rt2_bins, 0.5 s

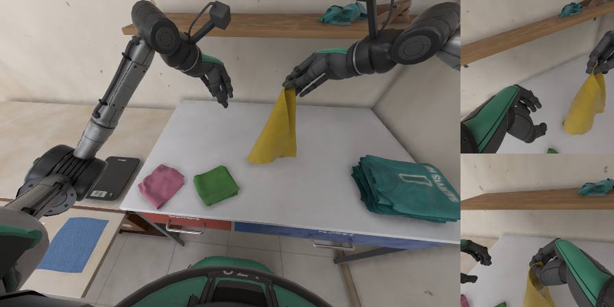R 519 -107 1159, 6 66 -75, 100 -8 0, 0, tips 17 49 121, 25 54 125, 4 54 126, -12 48 121, -27 50 110. L 506 61 1124, -2 -39 -92, -100 8 -1, 31, tips 15 -24 124, 21 -70 125, 4 -70 125, -13 -71 122, -28 -72 109. Base. Head 6 46. Camera 110 8 1354, 64 7 -76, 10 -99 -1

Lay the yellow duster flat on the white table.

0 122 127 145 71 135 102 255 128 128 128 128 128 128 128 128 128 128 128 128 128 128 128 111 143 94 87 132 149 176 128 128 128 128 129 128 128 128 128 128 128 128 128 128 128 128 128 128 128 128
